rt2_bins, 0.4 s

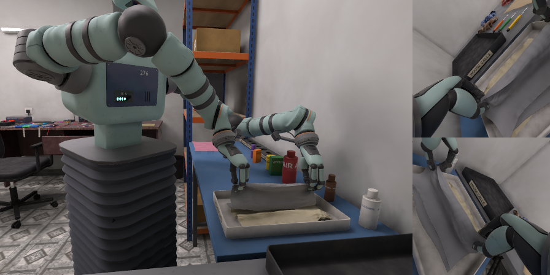R 472 56 74, 0 -1 -100, 92 -40 0, 0, tips 12 34 104, 17 46 105, 4 46 105. L 612 211 65, 0 0 -100, -72 69 0, 0, tips 13 -37 102, 17 -49 105, 4 -49 104. Base. Camera 738 -409 308, -61 77 -19, 78 63 1

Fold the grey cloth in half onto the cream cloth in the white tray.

0 143 113 111 128 128 128 255 128 128 128 128 128 128 128 128 128 141 116 114 128 128 128 254 128 128 128 128 128 128 128 128 128 128 128 128
